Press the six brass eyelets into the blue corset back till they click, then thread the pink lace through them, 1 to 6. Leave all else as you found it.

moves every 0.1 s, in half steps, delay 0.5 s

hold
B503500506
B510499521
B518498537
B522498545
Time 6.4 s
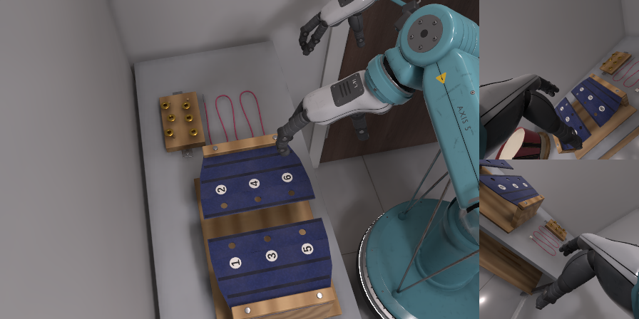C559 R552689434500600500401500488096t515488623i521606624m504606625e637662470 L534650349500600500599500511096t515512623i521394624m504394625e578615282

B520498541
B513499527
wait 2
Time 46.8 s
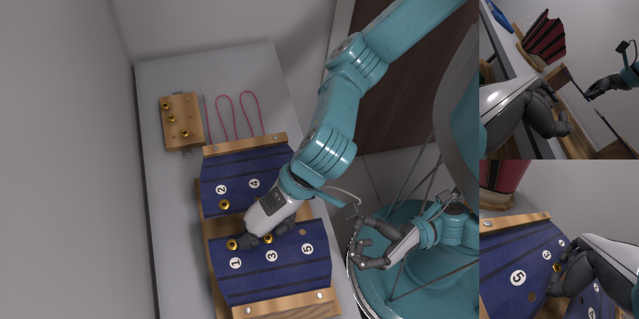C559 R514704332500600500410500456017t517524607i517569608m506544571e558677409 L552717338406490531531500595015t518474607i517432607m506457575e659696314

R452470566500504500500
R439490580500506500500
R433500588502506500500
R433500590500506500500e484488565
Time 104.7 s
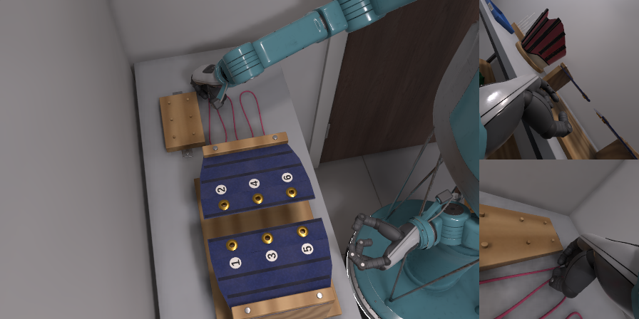C559 R482734434500600500427500568002t517534606i518560607m506544574e565678452 L552717338406489531531500595015t518474607i517432607m506457575e659695314

Rt501502500i500498501
Rt500504500i500496501
hold
Ri501496501
Rt500502501i500496501
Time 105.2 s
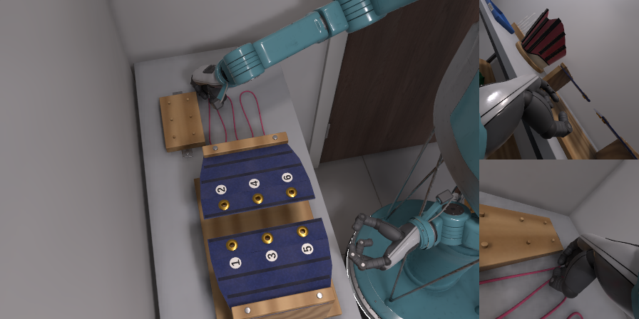C559 R482734434499600500427499568002t518535606i519559607m506544574e565678452 L552717338406489531531500595015t518474607i517432607m506457575e659696314

Ri500496501
Rt500503500i500496500
Rt500504500i500496500
Rt500504500i501496500
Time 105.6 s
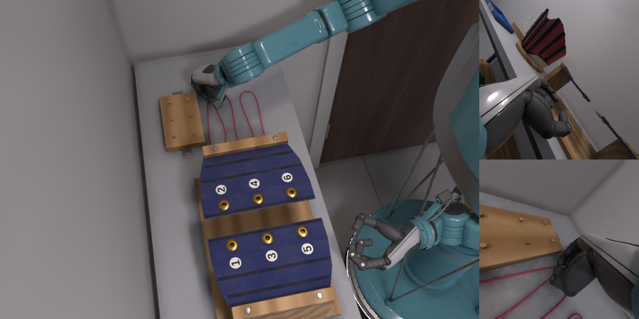C559 R482734434499600500427499568000t518538606i519556607m506544574e565678452 L552717338406489531531500595015t518474607i517432607m506457575e659696314

Rt500499500
Rt501506496i501495497m500500499
Rt501512493i502489493m500500497
Rt502518489i503486490
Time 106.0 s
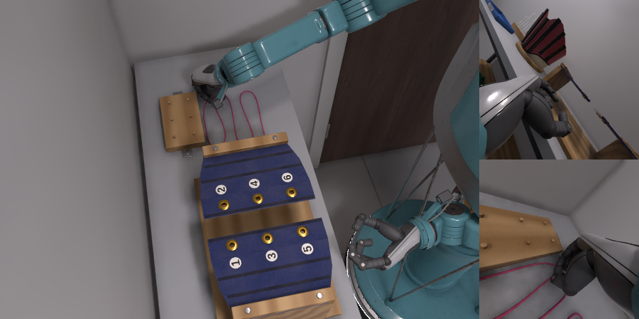C559 R482734434499600500427499568000t518540607i519552607m506543574e565678452 L552717338406489531531500595015t518474607i517432607m506457575e659696314

R504502498m500500497
R504490498m500500497
R502474500m500500497e494490512
R500456500i503485490m500500497
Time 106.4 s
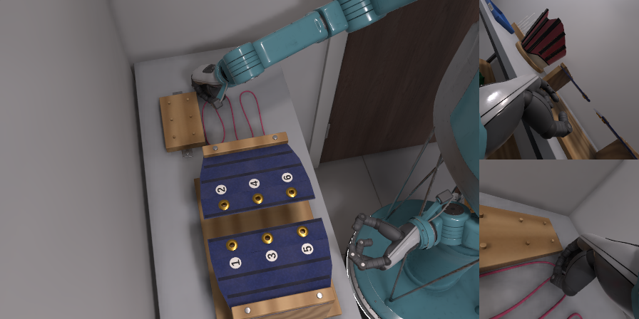C559 R482734434499600500427499568000t518540606i519551607m506544573e565678452 L552717338406489531531500595015t518474607i517432607m506457575e659696314

R500436500m500500497
R504418496m500500497
R512406488496498502500i503485489m500500497
R521402479490494504500t502517488m500500497
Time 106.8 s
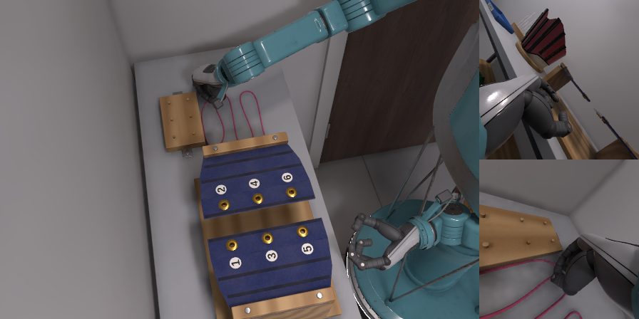C559 R483732433500600500427500568000t518541607i519552608m506544569e565678453 L552717338406490531531500595015t518474607i517432607m506457575e659696314

R533408469480488507500e509486536
R541414463472484509500m500501498
R548422454468482511500
R552426448466482513500
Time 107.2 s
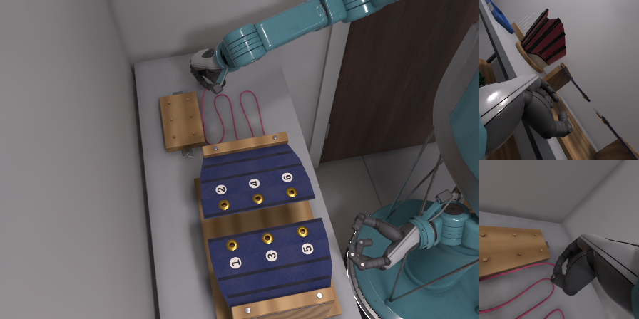C559 R483716432499600499427500568000t518540607i519551608m506544566e564674457 L552717338406490531531500595015t518474607i517432607m506457575e659696314

R550434442466482513500
R546442438466482513500
R540452433466482513500
R533460427466482513500
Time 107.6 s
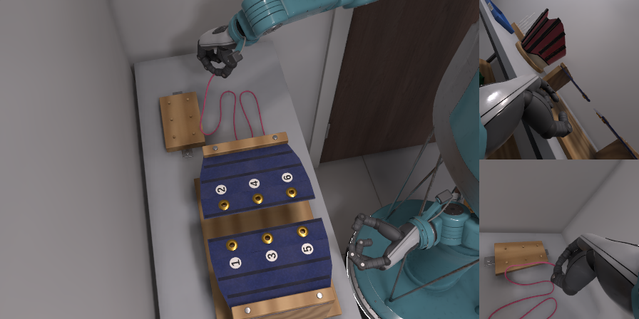C559 R491698424493598481420505560000t518540607i519551608m506545563e568673464 L552717338406489531531500595015t518474607i517432607m506457575e659696314

R525472419468482513500
R519482415468482513500e515526477
R515492409466482513500
R511500406466482513500
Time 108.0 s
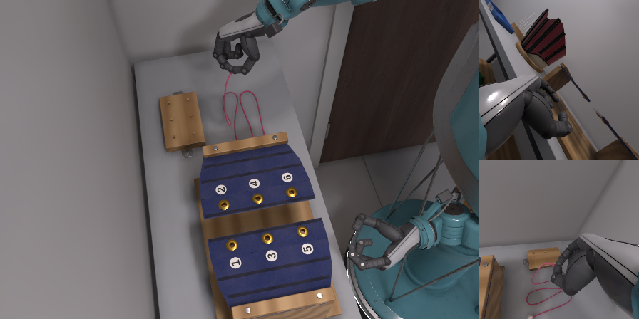C559 R500686412487591461413509548000t518540607i519551608m506545563e572674466 L552717338406490531531500595015t518474607i517432607m506457575e659696314

R504506400466482513500
R502510396466482513500
R500514396468482513500
R500516396469482515500t502518488
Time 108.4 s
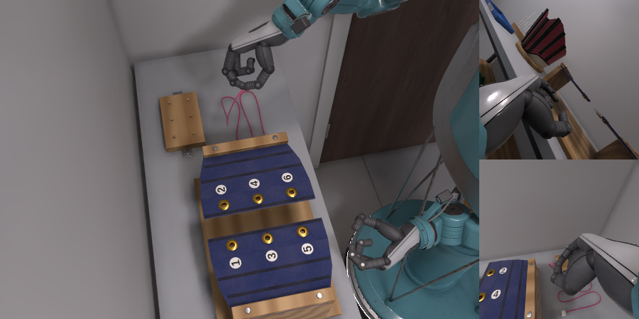C559 R505680392486576437406509533000t518540607i519551608m506545563e576681461 L552717338406490531531500595015t518474607i517432607m506457575e659696314

R496518396469482515500
R490520398470484513500
R482524397476490509500i503485489
R478530397484496503500e485506422
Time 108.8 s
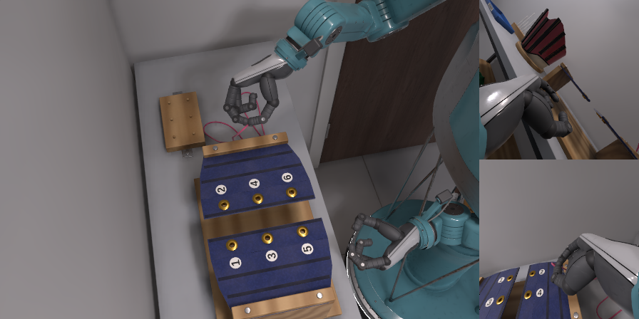C559 R506681370489558420402506518000t518540607i519551608m506545563e580688450 L552717338406490531531500595015t518474607i517432607m506457575e659696314

R475530403492500500500i503485489e470494435
R475528415494502500500e460486451
R478524435e471486459
R482518453496500500500e485492465
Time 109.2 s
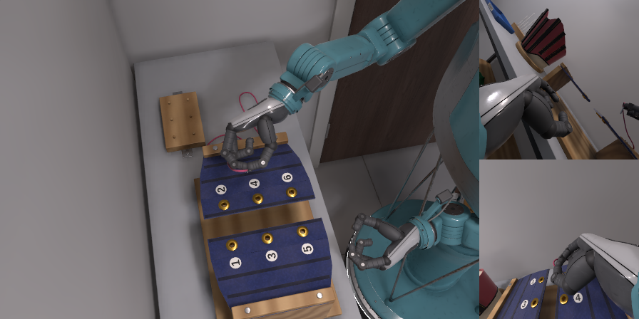C559 R504684351494542409400501507000t518541608i519551608m506545563e581691441 L552717338406490531531500595015t518474607i517432607m506457575e659696314

R491508474e493496476
Re500500492
hold
hold
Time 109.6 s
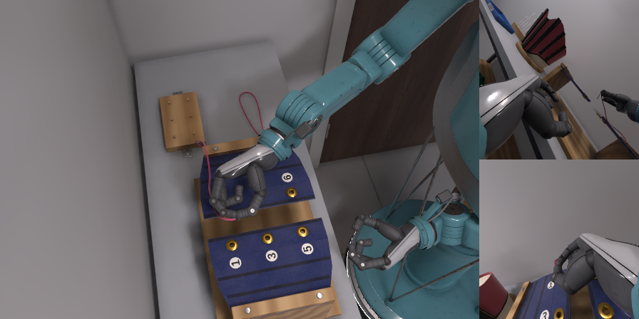C559 R500689331494535407400500506000t518541607i520550608m506545563e576691428 L552717338406490531531500595015t518474607i517432607m506457575e659696314

R500502500
hold
hold
R498502502
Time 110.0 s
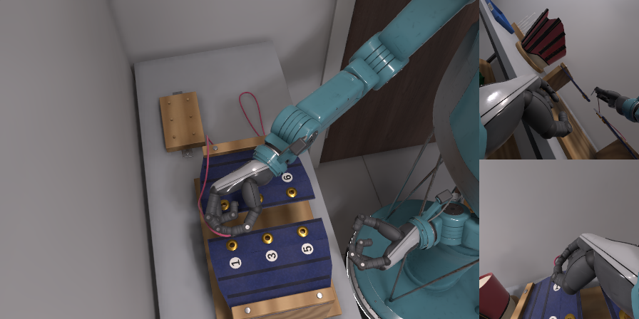C559 R498690327494534406400500506000t518541607i519551608m506545563e574690423 L552717338406490531531500595015t518474607i517432607m506457575e659696314

hold
hold
hold
hold
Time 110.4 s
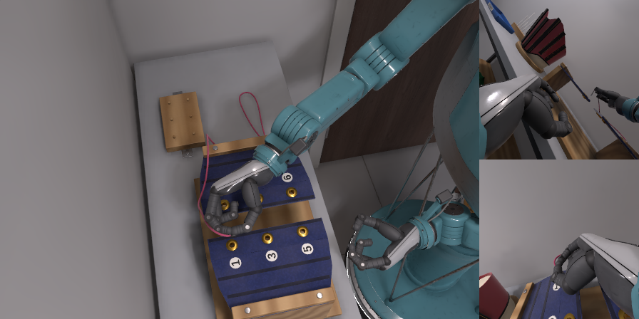C559 R498691327494534406400500506000t518541607i519551608m506545563e574690423 L552717338406490531531500595015t518474607i517432607m506457575e659696314

hold
hold
R500504494494500502500
R500508490488502502500
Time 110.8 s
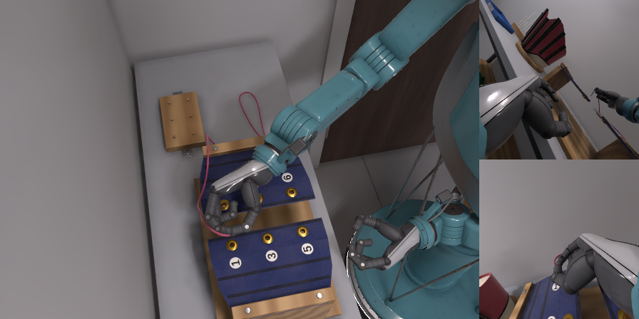C559 R498691327494534406400500506000t518541607i519551608m506545563e574690423 L552717338406490531531500595015t518474607i517432607m506457575e659696314

R500512490486502500500
R500510494488500500500
R502512496492500500500
R500512498496500500500
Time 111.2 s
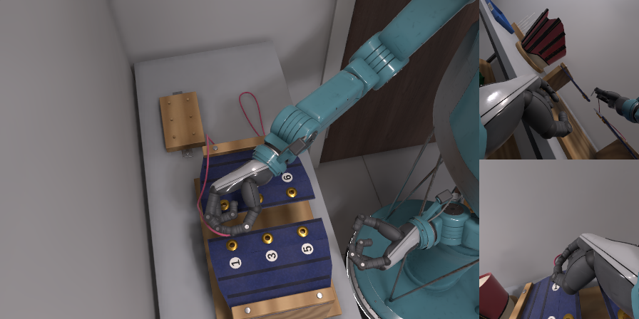C559 R498691326494533406400500506000t518541607i519551608m506545563e574690423 L552717338406490531531500595015t518474607i517432607m506457575e659696314

R500512498
R500512500
R500510502
R500510502
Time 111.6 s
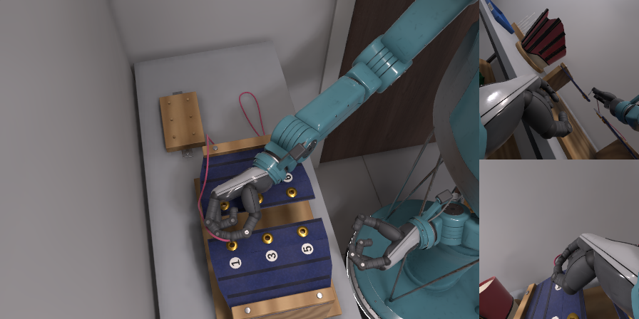C559 R498693325493525403400500507000t518541607i519551608m506545563e575691421 L552717338406490531531500595015t518474607i517432607m506457575e659696314

R500510502
R500510502
R500510502504500500500
R500512504508500500500
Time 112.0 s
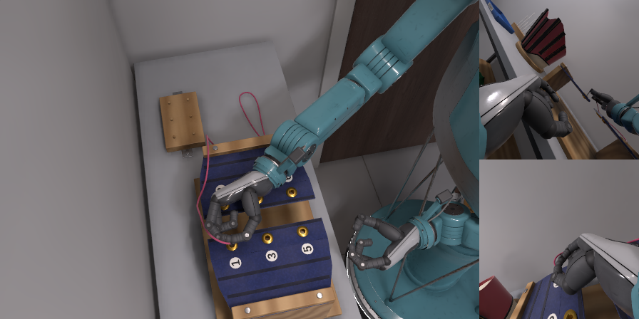C559 R498695325493524403400500507000t518541607i519551608m506545563e576691421 L552717338406490531531500595015t518474607i517432607m506457575e659696314

R500514504510500500500
R500514504510500500500
R500514504510500500500
R500512504508500498500
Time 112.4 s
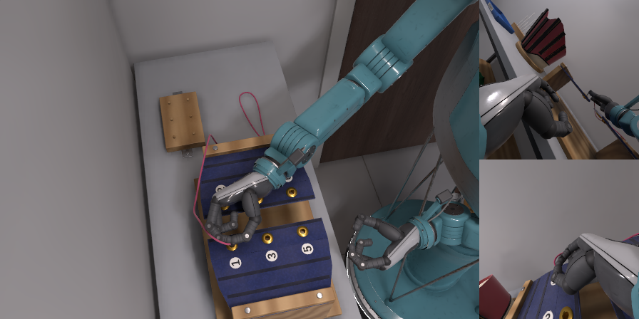C559 R498698325493525403400500507000t518541607i519551608m506545563e576691422 L552717338406490531531500595015t518474607i517432607m506457575e659696314

R500508502506500498500
R500502502502500500500
R500500500
hold
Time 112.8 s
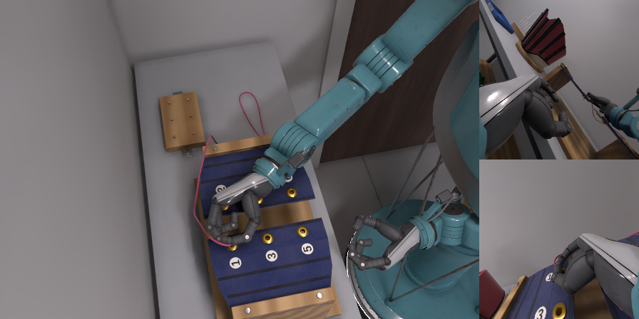C559 R498700326493531405400500507000t518541607i519551608m506545563e576691422 L552717338406490531531500595015t518474607i517432607m506457575e659696314

hold
hold
hold
R500498500
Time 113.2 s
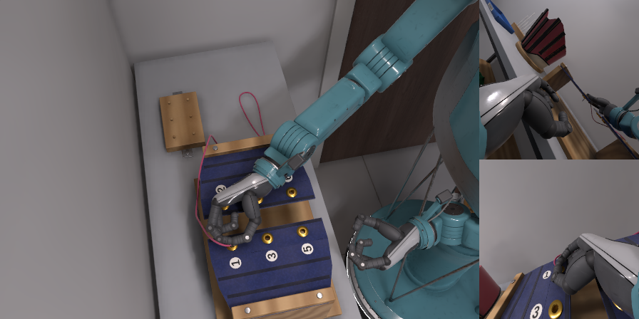C559 R498702327494534406400500507000t518541607i520551608m506545563e576691422 L552717338406490531531500595015t518474607i517432607m506457575e659696314

hold
hold
hold
hold
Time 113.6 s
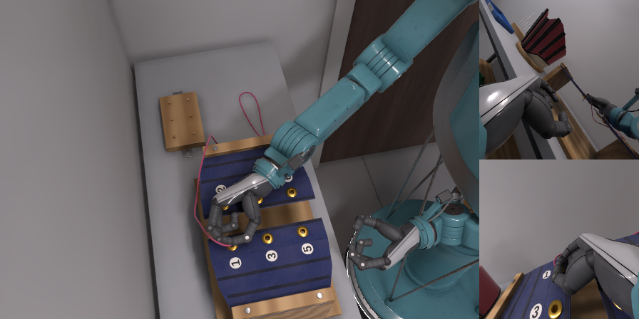C559 R498702327494534406400500507000t518541607i519551608m506545563e576691422 L552717338406490531531500595015t518474607i517432607m506457575e659696314

hold
R500500500500504500500t502515489i503487490m500500501
R500498500500508500500t501505495i501498496m500499505
R502498500500510500500t500492498i499510499m500499510
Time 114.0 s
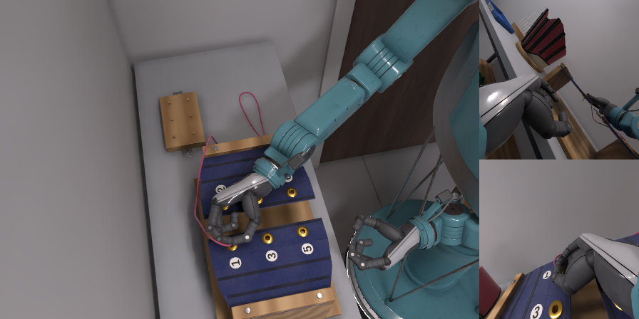C559 R498702327494534406400500507000t518541607i520551608m506545563e576691422 L552717338406490531531500595015t518474607i517432607m506457575e659696314

R502498500500510500500t500487500i498515500m500500507
R502498502500510500500i498514502m500500506
R500498504500510500500i498507501m500500502
R501492516m500500503
R505482532
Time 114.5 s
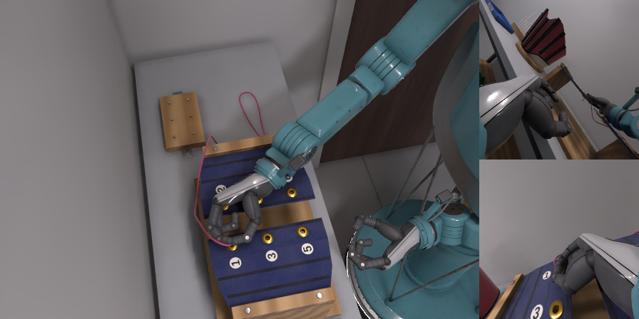C559 R498701327491534406400500509000t518541607i520551607m506544564e578692420 L552717338406490531531500595015t518474607i517432607m506457575e659696314

R514466548m500500501e504506550
R526452555e508506560
R546452562498500500500e521506575
R564462568494500502500e545508578
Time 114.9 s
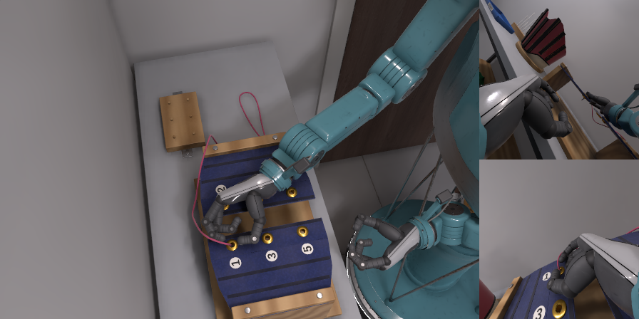C559 R498701327485534407401500516011t518529607i518566608m506544573e583693416 L552717338406490531531500595015t518474607i517432607m506457575e659696314

R577478571490500502500e573510573
R581492573486500502500
R583500573486500502500
R583502575486500502500
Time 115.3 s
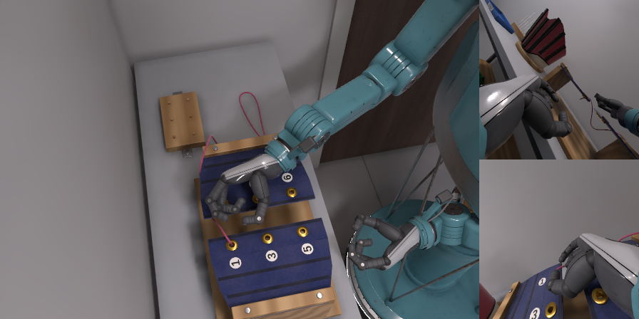C559 R501694336484534407402500518012t518528607i517566608m506544574e585695424 L552717338406490531531500595015t518474607i517432607m506457575e659696314

R583504575486500502500
R581510575486500502500
R577526575484502503500
R567546574484502503500
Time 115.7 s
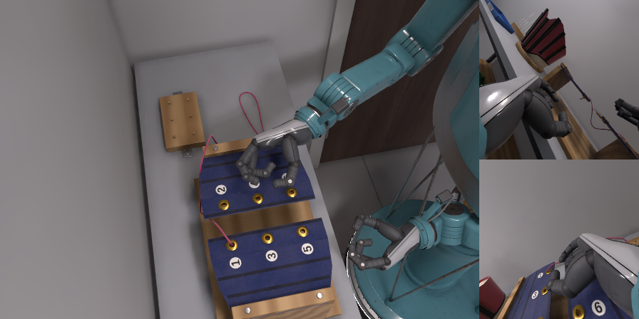C559 R515689350482528406402500518012t518528607i517566608m506544574e599696439 L552717338406490531531500595015t518474607i517432607m506457575e659696314

R552570566484502505500
R536586557484500505500
R522596545486500502500
R511596538488502500500
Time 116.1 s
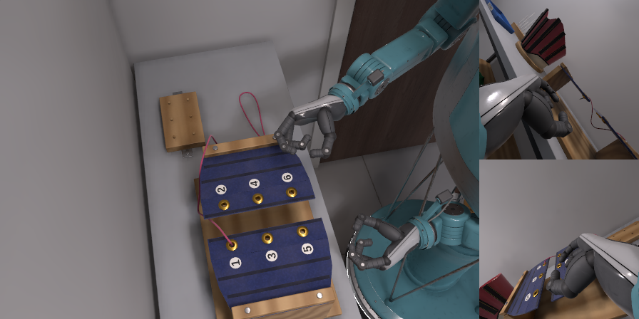C559 R532689366482519404402500519012t518528607i517566608m506544574e619691455 L552717338406489531531500595015t518474607i517432607m506457575e659696314

R505580528490502500500e486512488
R503560520492500502500
R502532510
R500512504
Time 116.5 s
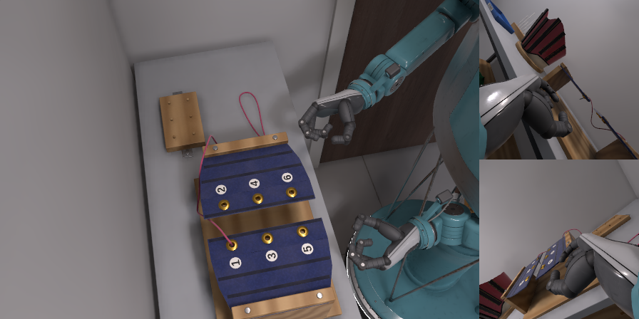C559 R544702379480508402402500520012t518528607i517566608m506544574e631683465 L552717338406490531531500595015t518474607i517432607m506457575e659696314

hold
R500500500
hold
hold
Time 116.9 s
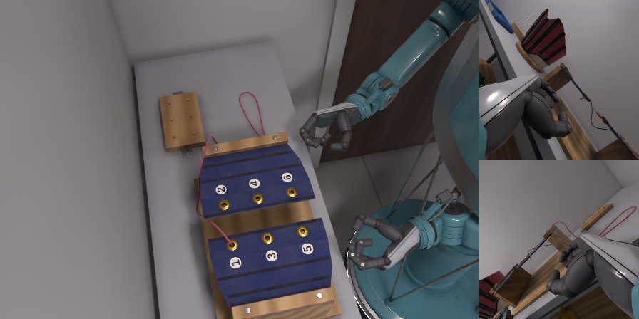C559 R546719386480500402402500520012t518528607i517566608m506544574e627685464 L552717338406490531531500595015t518474607i517432607m506457575e659696314

Le494502488
Le479506467
Le466510449
Le456510444
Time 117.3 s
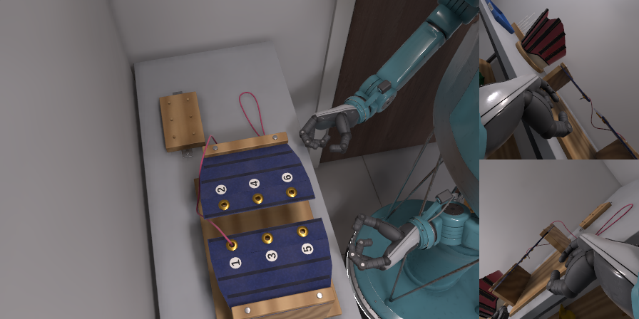C559 R546720386480500402402500520012t518528607i517566608m506544574e627685464 L552717338406490531531500595015t518474607i517432607m506457575e659696314

Le452506444
Le446502448
Le442500454
Le440498458
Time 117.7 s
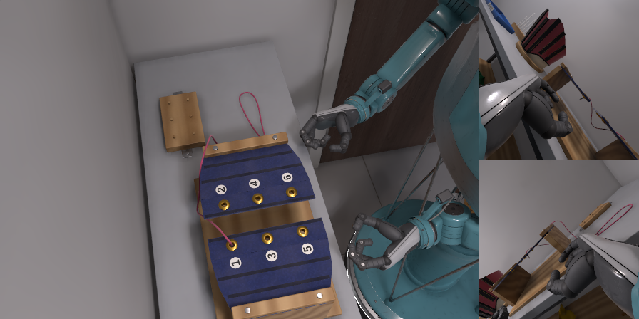C559 R546720386480500402402500520012t518528607i517566608m506544574e627684464 L552717338406489531531500595015t518474607i517432607m506457575e657696311

Le439494462
Le435492468
Le433490474
Le433488478
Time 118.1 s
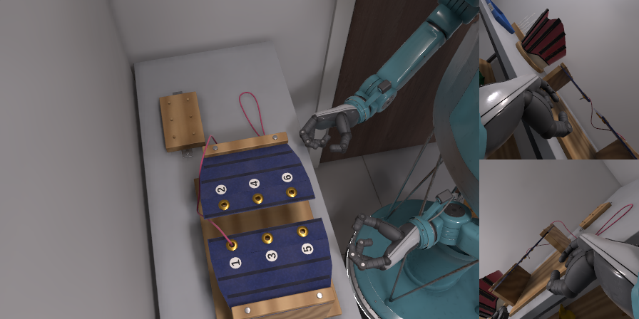C559 R546719386480500402402500520012t518528607i517566608m506544574e627685464 L552717338406489531531500595015t518474607i517432607m506457575e645697297

L492498498500498500500e435486486
L468494493500494496500e448488498
L442490490500490492500e458492507
L417488485498486490500e459492515
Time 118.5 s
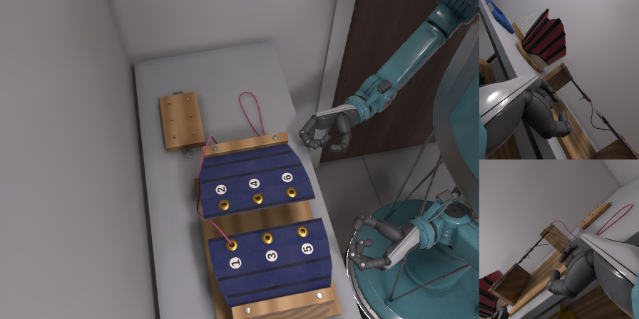C559 R546720386480500402402500520012t518528607i517566608m506544574e627685464 L552717338406489531531500595015t518474607i517432607m506457575e631696290

L405486483498482490500e453492524
L399484482498482488500e449488528
L399486482498484490500e447486530
L397490480e447482528
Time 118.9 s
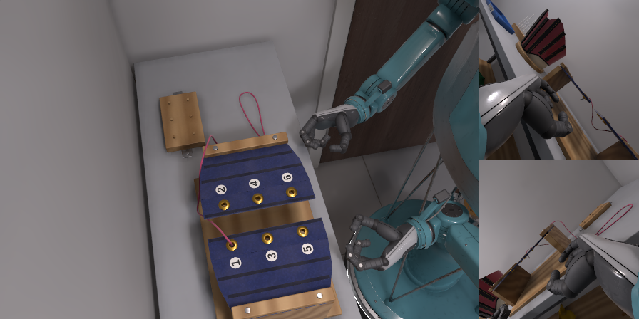C559 R546719386480500402402500520012t518528607i517566608m506544574e627685464 L550717337405490529529500596015t518474607i517432607m506457575e622694289

L399492480500496500500e447478526
L401492477e447476526
L409492481502500504500e451476528
L433488486502502508500e463480527
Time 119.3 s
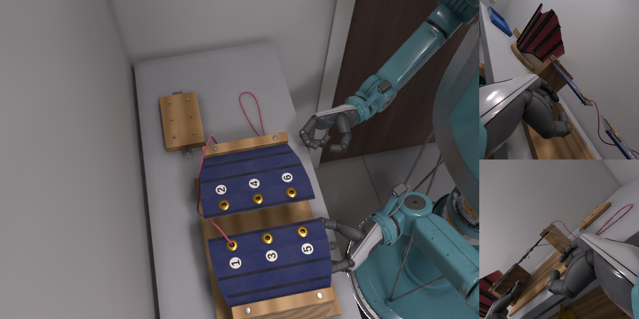C559 R546719386480500402402500520012t518528607i517566608m506544574e627685464 L528714333401498517517500599015t518474607i517432607m506457575e610691295

L458486491502502512500e475484525
L476486495502500514500e483488521
L484490497500500512500e485492515
L488492498500500508500e488494510
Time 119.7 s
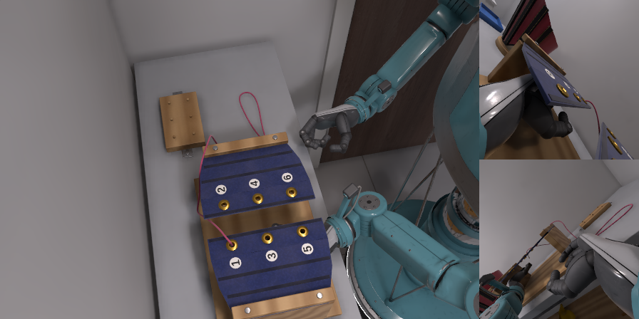C559 R546720386480500402402500520012t518528607i517566608m506544574e627685464 L507712329401498514514500599015t518474607i517432607m506457575e599686301

L492494498e490492506
L496496500500500502500e494494504
Le496498502
hold
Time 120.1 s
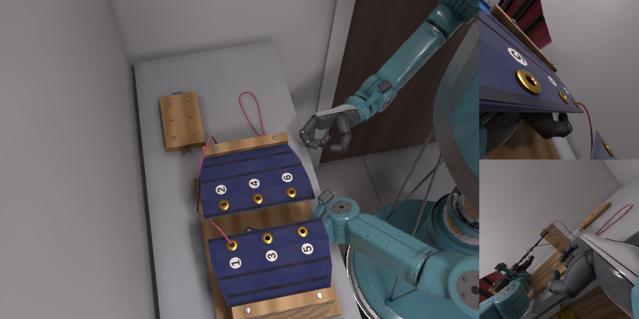C559 R546720386480500402402500520012t518528607i517566608m506544574e627685464 L499710327402489514514499599015t518474607i517432607m506457575e594684305

hold
hold
hold
hold
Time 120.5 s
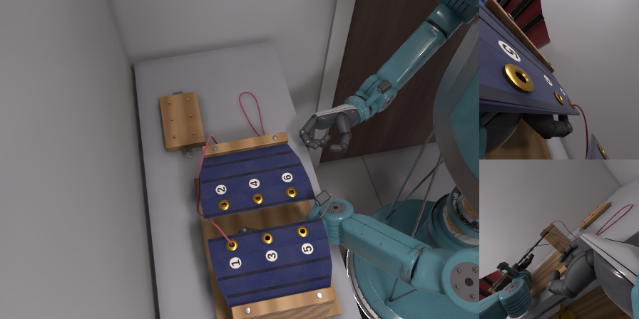C559 R546720386480500402402500520012t518528607i517566608m506544574e627685464 L497708327402486514514500599015t518474607i517432607m506457575e593682306

Lt500496500i500504500
Lt500495500i500505500
hold
Li501505500
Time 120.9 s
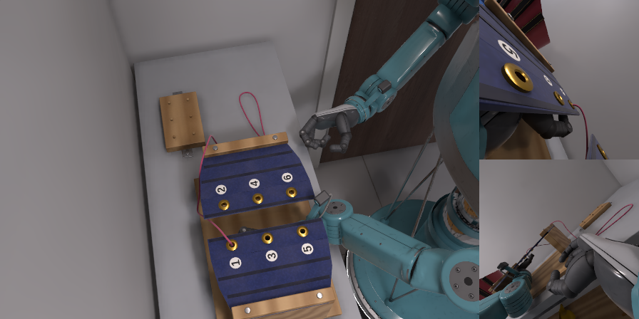C559 R546719386480500402402500520012t518528607i517566608m506544574e627685464 L497708327402486514514500599015t518474607i517432607m506457575e593682306

Lt500498500i501505500
Lt500498500i501505500
Lt500497500i500505500
Lt500497500i500505500
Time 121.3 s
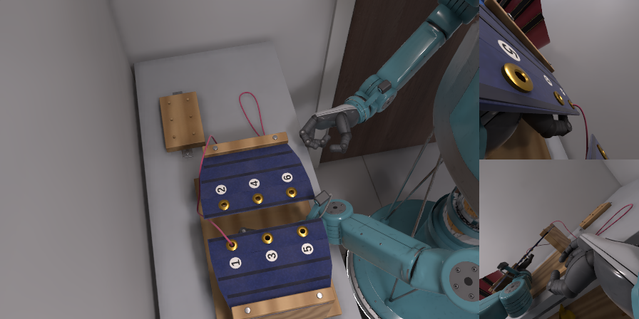C559 R546720386480500402402500520012t518528607i517566608m506544574e627685464 L497708327402486514514500599009t518471607i518436608m506457575e593682306

Lt500497500i500505500
Lt500497500i501505500
Lt500497500
Lt500497500i500503500
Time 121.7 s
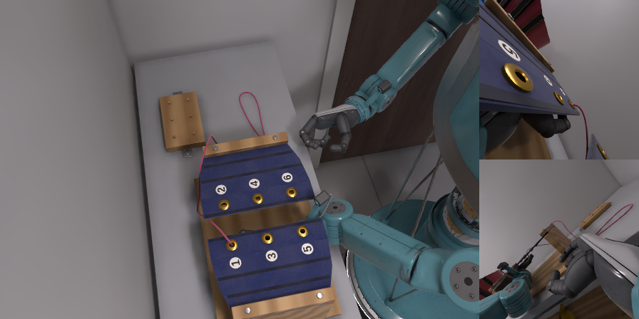C559 R546720386480500402402500520012t518528607i517566608m506544574e627685464 L497708327402486514514500599004t518468607i519441608m506457575e593682306

L500502500t500497500
L500506502500500496500t500500499i500501499
L500512502500500490500t501494496i502507495m500500498
L500516502500500486500t502488492i503513491m500500497
